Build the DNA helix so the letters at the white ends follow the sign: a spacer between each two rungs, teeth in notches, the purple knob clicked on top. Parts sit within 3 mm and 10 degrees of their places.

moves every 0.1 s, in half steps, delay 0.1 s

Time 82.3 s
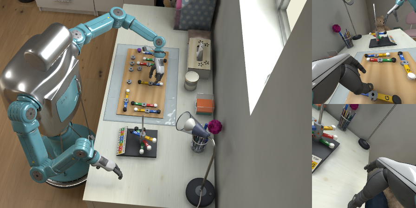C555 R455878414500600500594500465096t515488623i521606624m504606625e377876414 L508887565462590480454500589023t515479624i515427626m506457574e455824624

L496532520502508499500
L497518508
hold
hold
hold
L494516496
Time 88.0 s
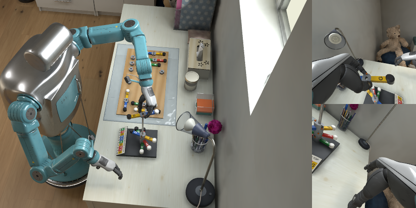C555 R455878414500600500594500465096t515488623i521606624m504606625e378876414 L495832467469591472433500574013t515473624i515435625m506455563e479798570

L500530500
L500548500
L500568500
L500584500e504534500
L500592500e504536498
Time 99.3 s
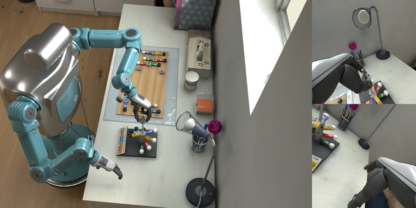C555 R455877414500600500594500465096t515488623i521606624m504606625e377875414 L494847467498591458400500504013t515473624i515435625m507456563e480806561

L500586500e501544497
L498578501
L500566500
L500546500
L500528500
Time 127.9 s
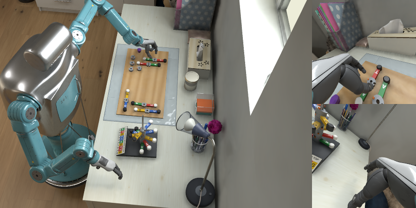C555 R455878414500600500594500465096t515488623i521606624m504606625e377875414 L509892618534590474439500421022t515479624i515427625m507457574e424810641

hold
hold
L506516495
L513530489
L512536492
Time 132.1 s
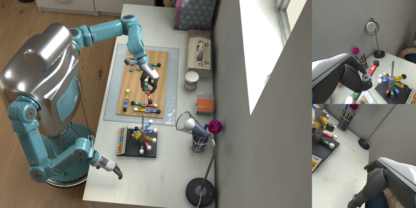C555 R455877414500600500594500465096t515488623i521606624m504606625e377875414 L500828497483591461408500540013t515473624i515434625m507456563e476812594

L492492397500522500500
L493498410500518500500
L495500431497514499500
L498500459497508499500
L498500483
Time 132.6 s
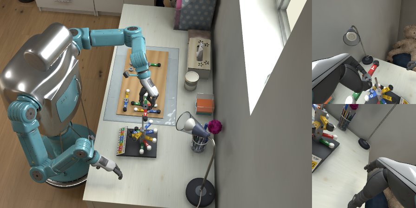C555 R455878414500600500594500465096t515488623i521606624m504606625e377875414 L497826473476591465417500556013t515473624i515434625m507456563e480811571

hold
hold
hold
L495506494500502500500
L488514486
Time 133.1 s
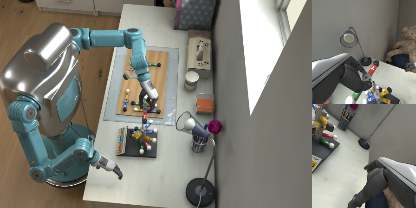C555 R455878414500600500594500465096t515488623i521606624m504606625e377875414 L497826471476591465418500557013t515473624i515434625m507456563e480811569

L487518482500502500500e501502488
L488520486500502500500e501502493
L494520492
L496520497
L500520500
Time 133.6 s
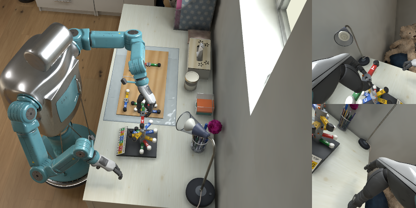C555 R455878414500600500594500465096t515488623i521606624m504606625e377876414 L495831467475591465419500559013t515473624i515434625m507456563e481812568

L501520502
L501524502
L500530500
L500546500
L500564500
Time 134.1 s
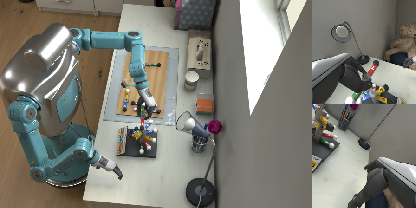C555 R455878414500600500594500465096t515488623i521606624m504606625e378876414 L495838467475591465419500559013t515473624i515434625m507456563e481816569

L500578500
L500582500
L500576500e495534507
L500564500
L500544500t500480494m500499500
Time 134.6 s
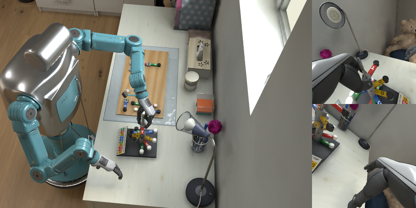C555 R455877414500600500594500465096t515488623i521606624m504606625e377876414 L494857467475591466419500559013t515473624i515434625m507456563e480826571

L500528500
L502516499
L501514502
hold
hold
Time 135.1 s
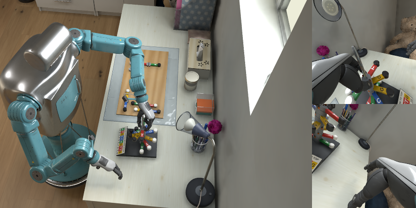C555 R455878414500600500594500465096t515488623i521606624m504606625e377875414 L495863467475590465419500559013t514473624i515434625m507455563e479829571

hold
L502502499
Lt501490498i502509498
Lt500499500i500500501
Lt500501500i500499500
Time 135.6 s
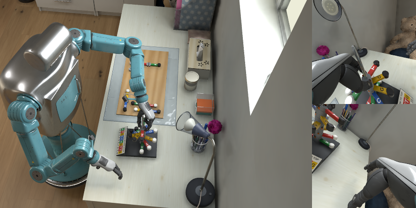C555 R455877414500600500594500465096t515488623i521606624m504606625e377875414 L495863467475591465419500559014t515474624i515434625m507455563e479830571

Lt500501500i500499500
Lt500502499i500498499
Lt500502500i500497500
Lt500504500i500496500
Li500498500
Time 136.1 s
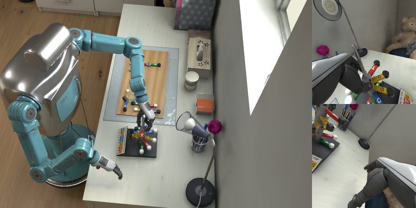C555 R455878414500600500594500465096t515488623i521606624m504606625e377876414 L495864467475591465419500558019t515477624i515431625m507455563e479830571

Li500498500m500501505
Lt500501500m500502507
L501488502m500502507
L504470509i500499500m499500506
L515458526m499500505
L527460547
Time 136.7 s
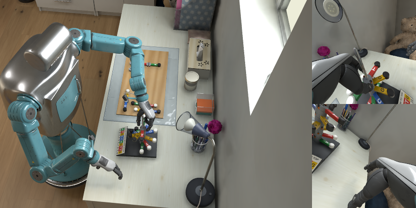C555 R455878414500600500594500465096t515488623i521606624m504606625e377875414 L495861468475591465419500559022t515479624i515428625m507457571e479828572

L530472570500502500500
L518494591500504500500e488490584
L505512605500504500500
L496520609500506500500
L492524611
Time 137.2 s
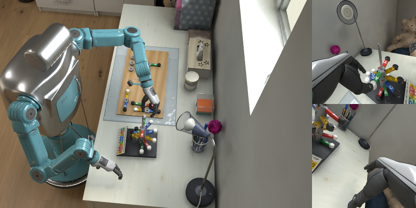C555 R455878414500600500594500465096t515488623i521606624m504606625e378876414 L500856487475591466420501560022t515479624i515427625m506457574e476825589

L492526611501506502500
L492528611501506502500
L490528612500506500500
L490528612500506500500
L490526612501506502500
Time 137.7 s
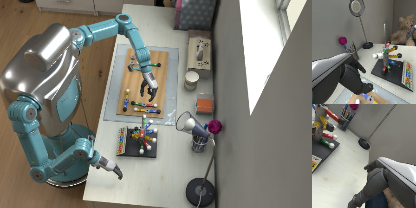C555 R455878414500600500594500465096t515488623i521606624m504606625e378876414 L498863516474591467423501564022t515479624i515427625m506457574e463826615

L491526609501506502500
L490526610
L490526612502506499500
L490526612502506499500
L492528611500506500500
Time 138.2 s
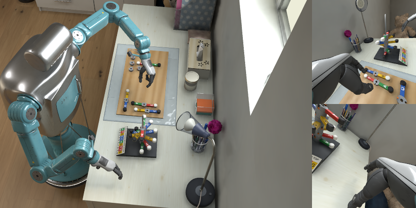C555 R455878414500600500594500465096t515488623i521606624m504606625e378876414 L495870545472591468426501567022t515479624i515427625m506457574e445819632

L492528611501506502500
L490526612501506502500
L490526610500506500500
L490528607500506500500
L491532605500506500500
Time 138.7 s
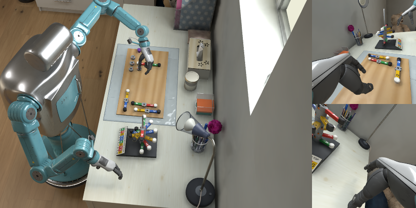C555 R455878414500600500594500465096t515488623i521606624m504606625e378876414 L493877574470590469429501570022t515479624i515427625m506457574e432811638

L490540597502506499500
L488550584502506499500
L488554562
L490552534
L494538514
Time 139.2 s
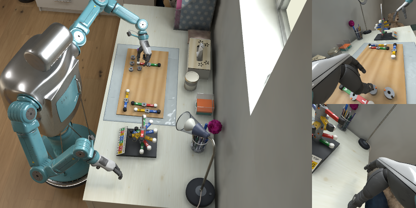C555 R455878414500600500594500465096t515488623i521606624m504606625e378876414 L490888597469591471432501573022t515479624i515427625m506457574e429811639

L497518504
hold
L499500498
hold
L499502498
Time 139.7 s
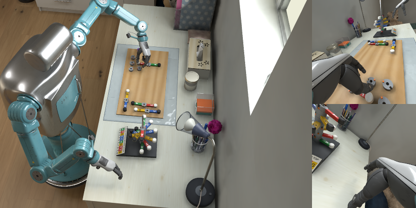C555 R455878414500600500594500465096t515488623i521606624m504606625e378876414 L489893599469591471432500573022t515479624i515427625m506457574e431812639

L495516494
L490530489
L491534491
L495532494t501497500i500502500
L498520496t501495500i500504500
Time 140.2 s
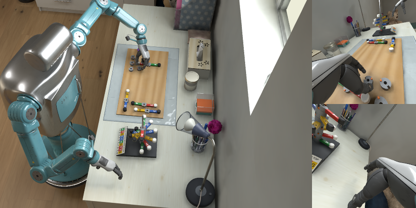C555 R455878414500600500594500465096t515488623i521606624m504606625e378876414 L488897597469591471432500574022t515479624i515427625m506457574e432813638

L500510500t500495500i500504500
Lt500495500i500504500
Lt500496500i500504500
Lt500496500i500504500
Lt500497499i500503499
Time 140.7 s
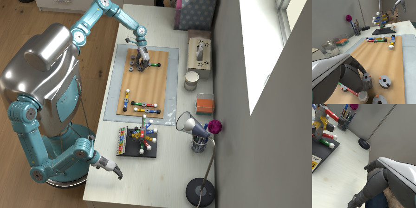C555 R455878414500600500594500465096t515488623i521606624m504606625e378876414 L488900597469591471432500573014t515473625i515431626m506457574e433814638

Lt501490497i501510497m500500498
L500488500t501483495i502517495m500500497
L500468500t502482495i503518495
L501446488t502482495i503518495m500500497
L502432468m500500497e479482508
L505428442m500500497e483490506
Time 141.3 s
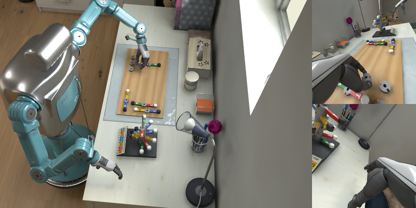C555 R455877414500600500594500465096t515488623i521606624m504606625e378876414 L488893596469591471432500573012t515472624i516433625m506457570e430812639

L508434420m500500497e492494502
L508440407
L509442400498498501500m500500497
L510440397
L508442398m500500497
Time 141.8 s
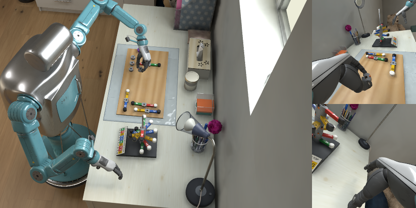C555 R455878414500600500594500465096t515488623i521606624m504606625e378876414 L490876574469591471432500573012t515472624i516433625m506457566e429810639

L508444398500498500500
L508442398
L508442398498498501500m500498499
L508442398498498501500
L510442397
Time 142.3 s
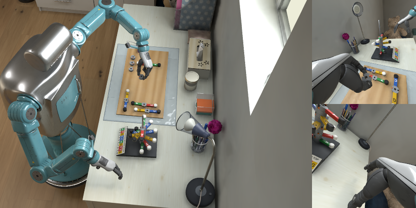C555 R455878414500600500594500465096t515488623i521606624m504606625e378876414 L492861547470591471431500572012t515472624i516433625m506456563e441816634

L510442397498498501500e576514442
L508442398498496501500e576508433
L508442398e574504428
L508444398
L508444398
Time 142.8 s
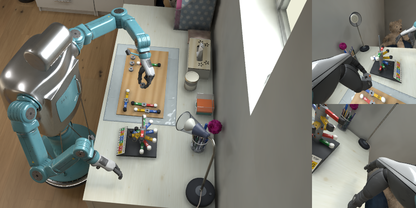C555 R455877414500600500594500465096t515488623i521606624m504606625e377875414 L494846520470590470430500571013t515472624i516433625m506455563e460820619

L508442398499498498500
L508442398
L508444398500498500500
L508448398
L508456398e529466401
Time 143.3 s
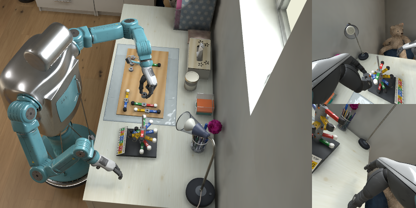C555 R455878414500600500594500465096t515488623i521606624m504606625e377875414 L496831494470591470429500571013t515472624i516433625m506455563e476817594

L510470397499498498500e519468404
L509484409t503481494
L506496430
L504504458
L502502481
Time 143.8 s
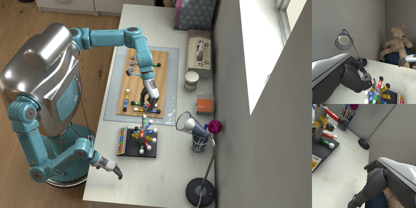C555 R455878414500600500594500465096t515488623i521606624m504606625e377875414 L498826471471591470429500570013t516472624i516433625m506455563e480810571

hold
hold
hold
L493508495500498500500
L484516490
